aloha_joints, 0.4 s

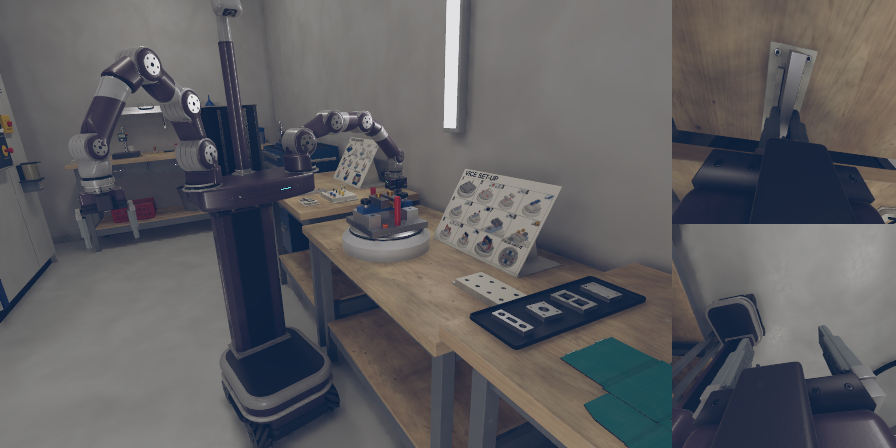R joints 54 13 27 102 0 39 -54, 268 -478 255, 0 0 -100, 0 -100 0, 94. L joints 94 67 15 54 0 45 -106, 23 710 70, 0 0 -100, -21 -98 0, 15. Torso joints 730. Base. Camera 1330 -496 537, -80 52 -30, 56 83 -6
[1.641, 1.170, 0.254, 0.944, 0.000, 0.777, -1.851, 0.16, 0.948, 0.218, 0.472, 1.779, 0.000, 0.673, -0.948, 1.00, 0.730, 0.000, 0.000, 0.000]

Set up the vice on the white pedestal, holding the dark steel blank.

[1.639, 1.071, 0.264, 1.012, 0.000, 0.802, -1.849, 0.00, 0.952, 0.226, 0.472, 1.773, 0.002, 0.674, -0.954, 1.00, 0.730, 0.000, 0.000, 0.000]
